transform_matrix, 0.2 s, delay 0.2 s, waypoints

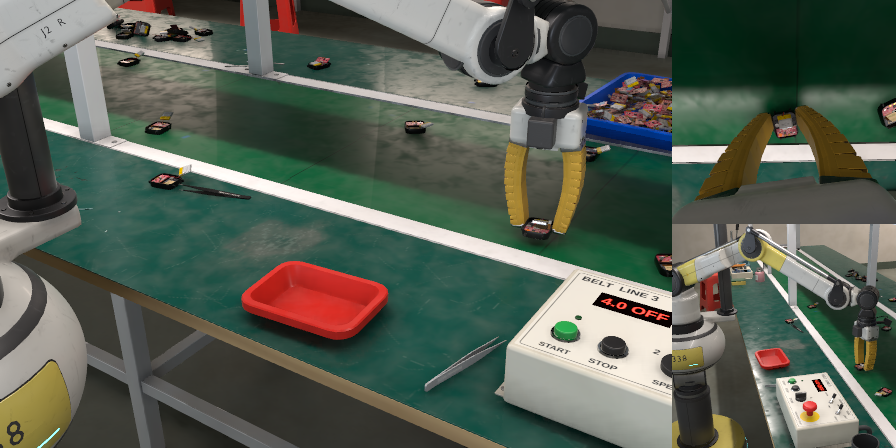R 407 649 776, 0 0 -100, 98 17 0, 35. Camera 773 -284 1282, -54 71 -46, 81 59 -4
matrix: -0.174 0.985 0.003 0.407 0.985 0.174 -0.002 0.649 -0.002 0.003 -1.000 0.776; gripper: 0.035

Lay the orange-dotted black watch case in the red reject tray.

matrix: -0.174 0.985 0.003 0.400 0.985 0.174 -0.003 0.633 -0.003 0.002 -1.000 0.799; gripper: 0.031
